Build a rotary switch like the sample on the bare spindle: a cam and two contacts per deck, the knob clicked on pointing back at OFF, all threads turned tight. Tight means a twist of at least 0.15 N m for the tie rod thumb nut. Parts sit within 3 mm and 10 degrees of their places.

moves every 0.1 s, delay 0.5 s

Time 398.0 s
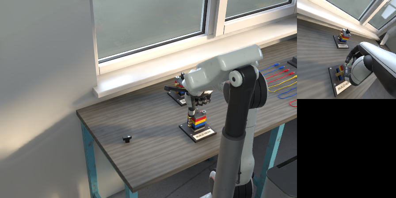C535 R545755584502600505524495597003t522549654i527583657m509564598r486559588l470558579e561642461

Rt488503500i511497500
Rt487506500i512494500
Rt492507500i507494500
Rt500508500i501493499
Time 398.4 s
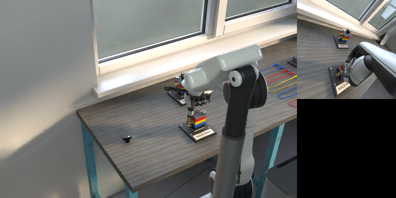C535 R545755584502600505524495597009t525545653i526586656m509564598r486559588l470558579e561642461

Rt506510498i495491497
Rt508511497i493489496
Rt508506498i494492496
Rt508506498
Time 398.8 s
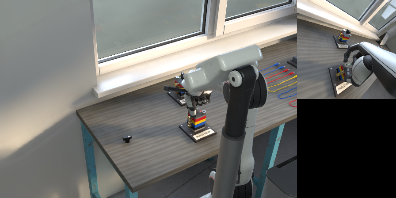C535 R544755584502600505524495597004t511548653i539582656m509564598r486559588l470558579e561642461

Rt509506497i495493495
Rt509506496i495493495
Rt510507496i495493495
Rt510507496i495492495
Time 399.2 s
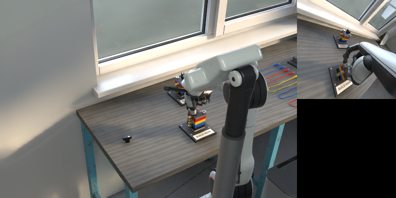C535 R544755585502600505524495597000t512554654i537578656m509564598r486559588l470558579e561642461

Rt509508496i495492495
Rt508509495
Rt507510495i498491495
Rt502498499i498501499
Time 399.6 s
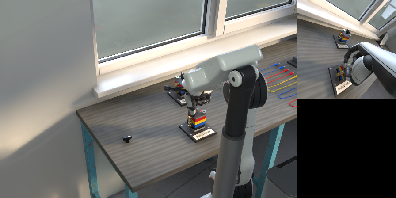C535 R545755585502600505524495597000t517551654i534580657m509564598r486559588l470558579e561642461

Rt501495500i499504499
Rt500495500i501505500
Rt496498500i505503500
Rt490501500i509499500
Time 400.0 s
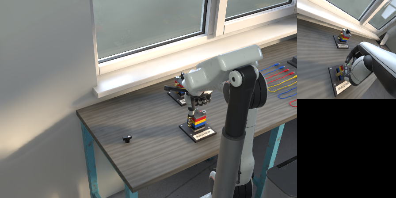C535 R545755584502600505524495597003t523549654i527582657m509564598r486559588l470558579e561642461

Rt487505500i512495500
Rt489506500i509494500
Rt496507499i503493499
Rt504509498i497491497
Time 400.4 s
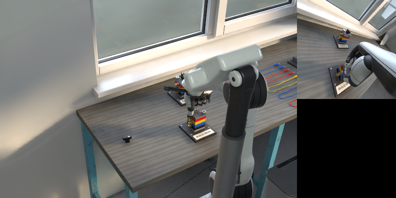C535 R545755584502600505524495597010t524544654i526587656m509564598r486559588l470558579e561642461

Rt508511497i494489496
Rt508507498i494492496
Rt508506498
Rt509506497
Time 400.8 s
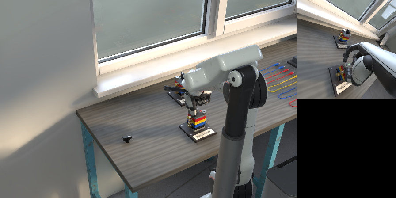C535 R544755584502600505524495597002t510549654i540582656m509564598r486559588l470558579e561642461

Rt510506497i495493495
Rt510506497i494493495
Rt511507497i494493495
Rt511508496i495492495
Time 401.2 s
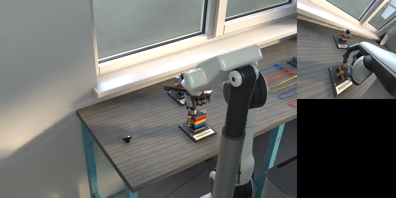C535 R545755584502600505524495597000t512553653i537578656m509564598r486559588l470558579e561642461

Rt510509496i496491495
Rt509509496
Rt504499500i498500499
Rt502496500i499503499
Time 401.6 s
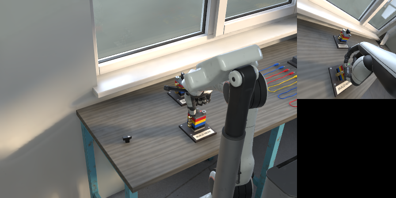C535 R545755584502600505524495597000t516550654i533581657m509564598r486559588l470558579e561642461

Rt501495500i500504499
Rt498497499i503503499
Rt492500500i508500500
Rt488504500i512497500
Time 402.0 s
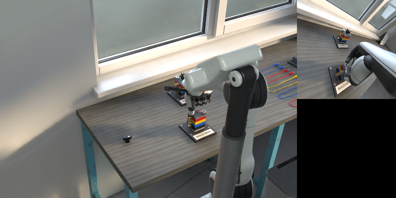C535 R545755584502600505524495597003t524548654i526583657m509564598r486559588l470558579e561642461

Rt488506500i511494500
Rt493507500i505494500
Rt501508499i499492498
Rt506510498i494490497
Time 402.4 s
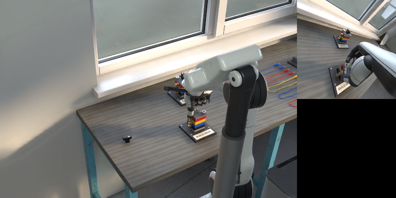C535 R544755584502600505524495597010t523544653i528587656m509564598r486559588l470558579e561642461

Rt508510497i494490496
Rt508507498i494492496
Rt509506497
Rt510506497i495493495
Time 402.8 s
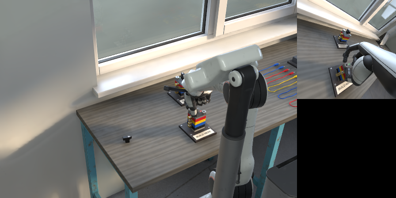C535 R544755584502600505524495597000t510551654i539580656m509564598r486559588l470558579e561642461

Rt510506496i495493495
Rt511507496i495493495
Rt511508496i495492495
Rt510509496i495491495
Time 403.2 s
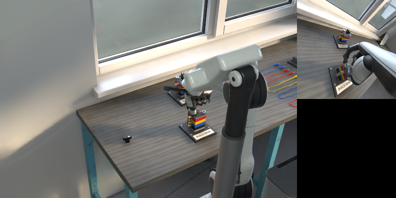C535 R545755585502600505524495597000t513553654i536579656m509564598r486559588l470558579e561642461

Rt508509495
Rt507510495
Rt502497499i499502499
Rt500495499i499505499
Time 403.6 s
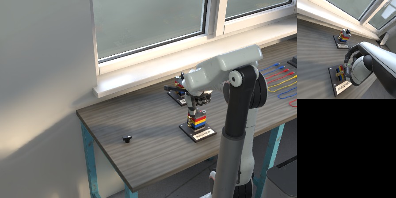C535 R545755585502600505524495597001t518550654i532582657m509564598r486559588l470558579e561642461

Rt499495500i501504500
Rt494498500i505502500
Rt489502500i510498500
Rt487505500i512495500
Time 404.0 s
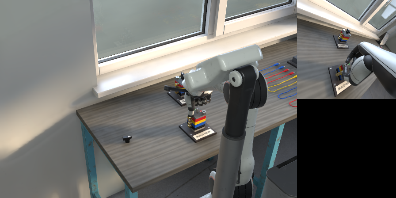C535 R545755584502600505524495597003t525549654i526583657m509564598r486559588l470558579e561642461

Rt491507500i509494500
Rt498507500i502493499
Rt505510498i496491497
Rt508511497i493489496
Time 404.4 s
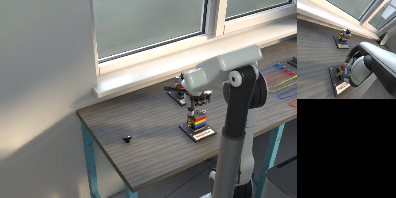C535 R544755584502600505524495597010t521544653i529587656m509564598r486559588l470558579e561642461

Rt508507498i494492496
hold
Rt509506497i495492495
Rt510507496i495492495
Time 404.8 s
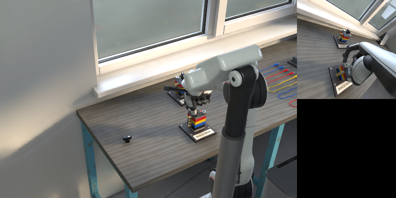C535 R544755584502600505524495597000t511552653i539579656m509564598r486559588l470558579e561642461

Rt510507496i494492495
Rt510508495i494492494
Rt510509495i495492494
Rt509509495i497491494
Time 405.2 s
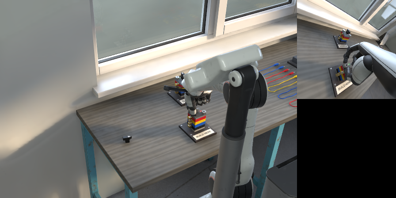C535 R544754585502600505524495597000t513552654i536579657m509564598r486559588l470558579e561642461

Ri498491495
Rt503499500i498501500
Rt502496500i499504500
Rt501495500i500504500
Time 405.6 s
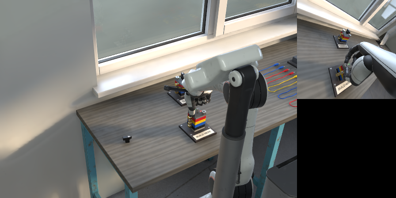C535 R545755585502600505524495597002t519549654i530582657m509564598r486559588l470558579e561642461

Rt497497500i504503500
Rt491500500i509500500
Rt487504500i512496500
Rt488506500i510494500
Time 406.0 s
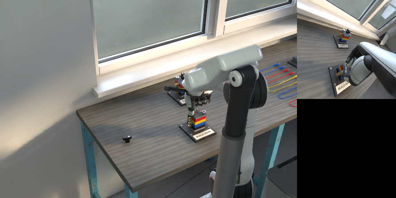C535 R545755584502600505524495597005t524547654i525584657m509564598r486559588l470558579e561642461

Rt495507500i505493499
Rt502509498i498492497
Rt508511497i494489496
Rt509508498i494491496
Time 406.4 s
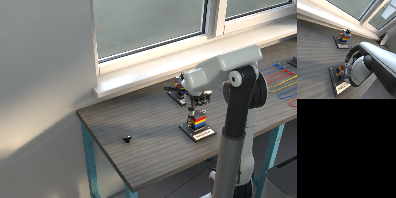C535 R544755584502600505524495597010t518544654i533587657m509564598r486559588l470558579e561642461

hold
Rt509506497i494493495
Rt510506497i494493495
Rt511506496i494493495
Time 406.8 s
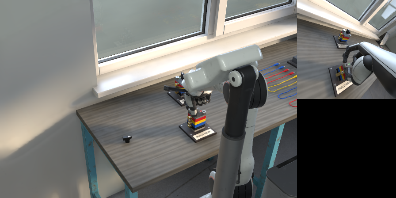C535 R545755584502600505524495597000t512553653i539578655m509564598r486559588l470558579e561642461

Rt511507496i494492495
Rt511508495
Rt510509495i496491494
Rt509510495
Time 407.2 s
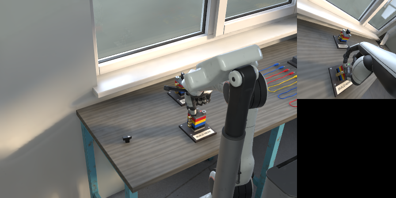C535 R545754585502600505524495597000t513552654i536579657m509564598r486559588l470558579e561642461

Rt504500500i497500499
Rt502497500i498502500
Rt501495500i499504500
Rt499496499i502503499
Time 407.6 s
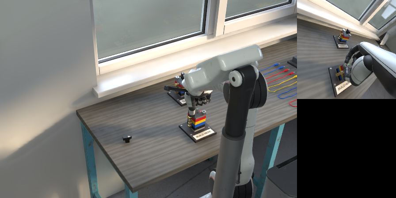C535 R545755585502600505524495597003t520549654i529582657m509564598r486559588l470558579e561642461

R500500500t494499499i507501499
Rt488503500i511497500
Rt487506500i512494500
Rt492507500i507494500
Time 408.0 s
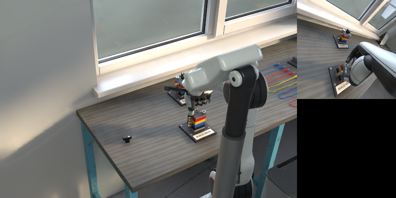C535 R545755584502600505524495597007t524546654i525585657m509564598r486559588l470558579e561642461

Rt499508499i500493498
Rt506510498i495491497
Rt508511497i493490495
Rt509507498i495492496
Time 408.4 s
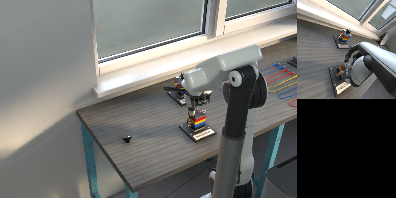C535 R544755585502600505524495597008t515545653i535585656m509564598r486559588l470558579e561642461

Rt509506498i495492496
Rt510506497i495492495
Rt510506496i494492495
Rt510507496i494492495
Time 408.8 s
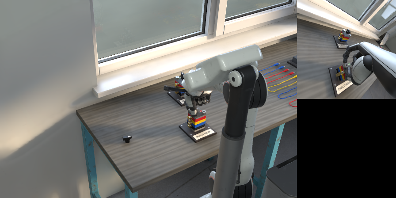C535 R545755585502600505524495597000t512554653i538578656m509564598r486559588l470558579e561642461

Rt510508495i494492494
Rt510509495
Rt509510495i497491494
Ri499491496
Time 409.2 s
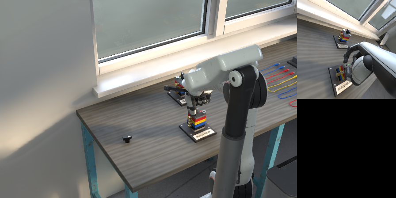C535 R545755585502600505524495597000t515551654i535580657m509564598r486559588l470558579e561642461

Rt502498500i498502500
Rt502495500i500505500
Rt501495500
Rt496497500i505502500
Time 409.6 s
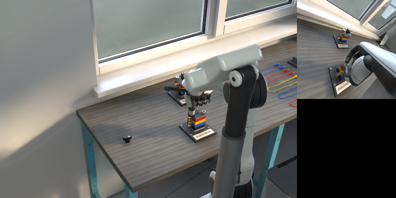C535 R545755585502600505524495597003t522549653i528582656m509564598r486559588l470558579e561642461

Rt490501500i510499500
Rt486505500i512495500
Rt489507500i509494500
Rt496507500i503493499
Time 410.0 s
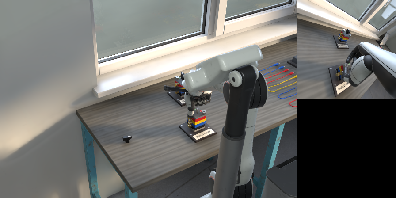C535 R545755585502600505524495597008t525545653i526586656m509564598r486559588l470558579e561642461

Rt504509498i497491497
Rt508511497i493489495
Rt509507498i494492496
hold
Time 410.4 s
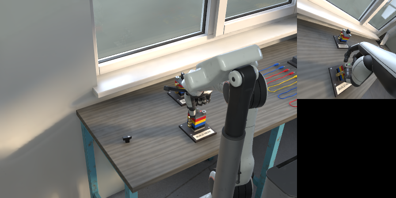C535 R544755585502600505524495597006t512547653i538584656m509564598r486559588l470558579e561642461

Rt509506497i495493495
Rt509507497i494493495
Rt510507496
Rt511507496i495492495
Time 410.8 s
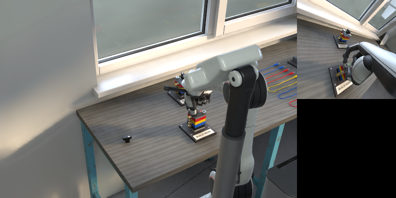C535 R544755585502600505524495597000t512553653i538578656m509564598r486559588l470558579e561642461

Rt510508495i495492494
Rt510509495
Ri498491495
Rt504499500i498500500
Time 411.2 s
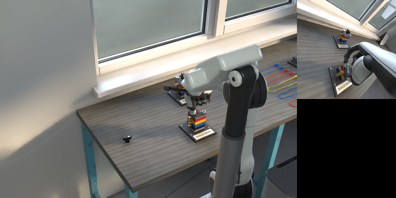C535 R545755585502600505524495597000t515551654i534580657m509564598r486559588l470558579e561642461

Rt502497500i499503500
Rt502495500i500505500
Rt499497500i503503500
Rt492500500i507500500
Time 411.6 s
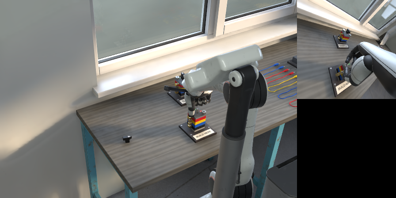C535 R545755584502600505524495597003t522548653i527582656m509564598r486559588l470558579e561642461

Rt487504500i511496500
Rt487506500i511494500
Rt494507500i506494499
Rt501508499i499493498
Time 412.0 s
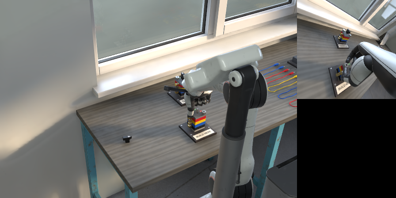C535 R545755585502600505524495597010t525544654i526586656m509564598r486559588l470558579e561642461

Rt507510497i494490496
Rt508510497i494490496
Rt509507498i495492496
hold
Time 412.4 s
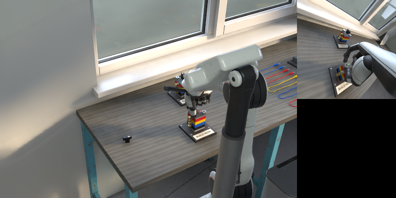C535 R544755585502600505524495597003t510548654i539582657m509564598r486559588l470558579e561642461

Rt510506496i494493495
Rt511506496i494493495
Rt511507496i494493495
Rt511508496i495492495
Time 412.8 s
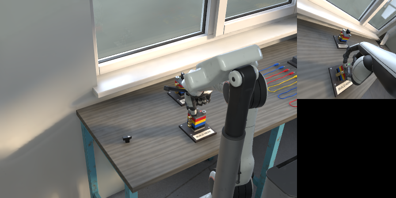C535 R545755585502600505524495597000t512553654i537578656m509564598r486559588l470558579e561642461

Rt511509495i496492495
Rt511509495i497491495
Ri499491495
Rt504498499i498502499
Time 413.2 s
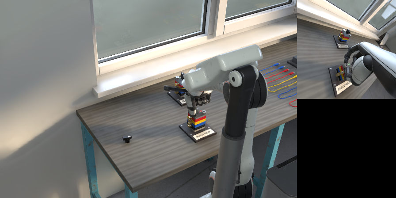C535 R545755585502600505524495597000t516550654i533580657m509564598r486559588l470558579e561642461

Rt503495500i499505500
Rt502495500i501505500
Rt496498500i506502500
Rt489502500i510498500
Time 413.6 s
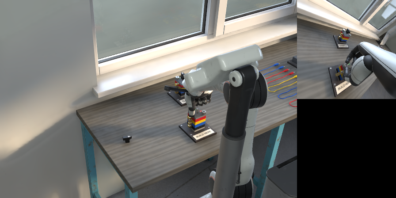C535 R545755584502600505524495597003t521549654i526582656m509564598r486559588l470558579e561642461

Rt487505500i512495500
Rt490507500i508494500
Rt498508499i502493498
Rt505510498i496491497
